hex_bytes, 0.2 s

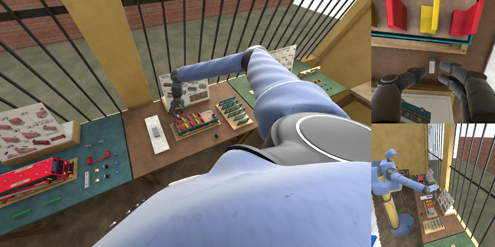R -70 849 657, -3 100 -2, -91 -4 -42, 26, tips 0 -25 176, 15 23 178, -15 23 178. Base. Head -27 57. Camera 919, 0 84 55, 100 0 0

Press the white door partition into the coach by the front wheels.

800800800800800800D3C800800800800800800800800800800800800800800
